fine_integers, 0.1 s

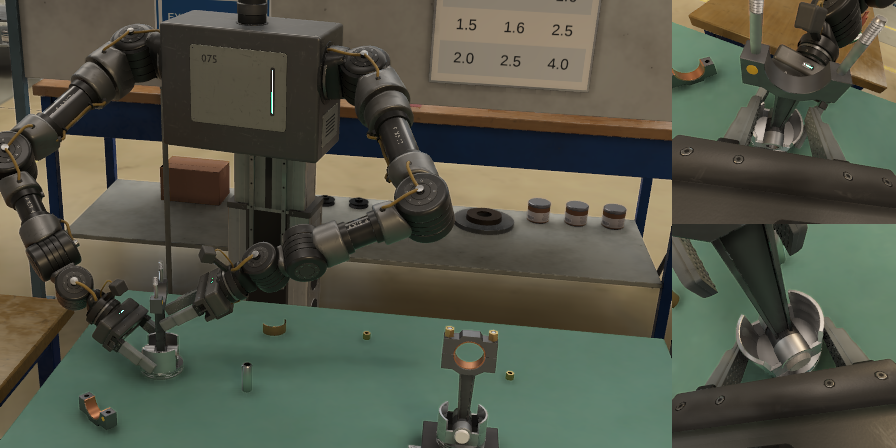R 518 -9 31, 3 86 -51, 100 -3 0, 80. L 512 11 116, 27 -82 -50, -95 -31 0, 52. Camera 1977 725 969, -89 -24 -38, -28 96 4
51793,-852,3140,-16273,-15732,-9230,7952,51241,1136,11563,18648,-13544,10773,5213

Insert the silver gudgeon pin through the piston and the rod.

51765,-835,3120,-16278,-15719,-9216,6572,50571,3793,12258,18967,-13362,10770,5213
